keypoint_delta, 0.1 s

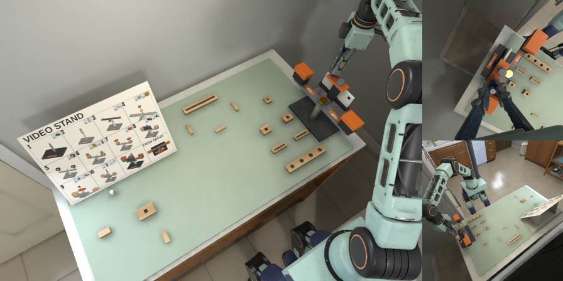R 441 729 681, -1 100 -1, -20 -1 -98, 16. Base. Camera 987, 0 88 47, 100 0 0

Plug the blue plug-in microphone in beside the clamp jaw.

R500508500497500484503500516 B500500500
